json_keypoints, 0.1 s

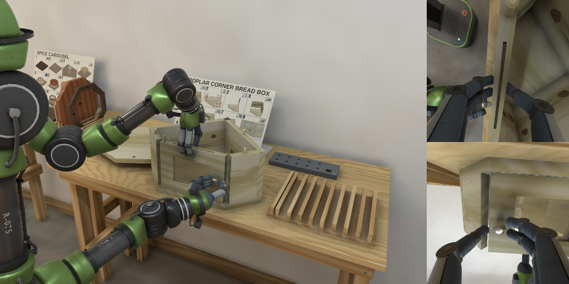R 610 -223 98, 96 27 -2, -27 95 -16, 29, tips 0 -24 145, 12 23 146, -12 22 146. L 620 -117 165, 0 0 -100, 96 28 0, 13, tips 0 17 145, 12 -13 146, -12 -13 146. Base. Camera -91 -815 654, 69 59 -42, 66 -75 2
{"right": {"points": [494.3, -255.1, 99.5, 616.3, -245.7, 101.5, 603.2, -199.5, 93.6], "thumb": [0.0, -23.6, 144.9], "index": [11.5, 22.5, 146.1], "middle": [-11.5, 21.9, 146.2]}, "left": {"points": [620.4, -117.0, 284.7, 636.4, -112.2, 164.7, 604.3, -121.6, 164.7], "thumb": [0.0, 17.2, 145.1], "index": [11.5, -13.3, 146.3], "middle": [-11.5, -13.4, 145.9]}, "base": [0.0, 0.0, 0.000]}

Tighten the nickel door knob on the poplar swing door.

{"right": {"points": [494.4, -254.0, 99.3, 615.2, -239.6, 106.6, 604.3, -202.4, 88.7], "thumb": [0.0, -20.6, 144.9], "index": [11.5, 18.5, 146.1], "middle": [-11.5, 17.9, 146.2]}, "left": {"points": [620.3, -117.0, 285.3, 629.9, -114.2, 165.2, 610.7, -119.8, 165.3], "thumb": [0.0, 1.9, 139.1], "index": [11.5, 1.4, 139.7], "middle": [-11.5, -0.6, 140.3]}}
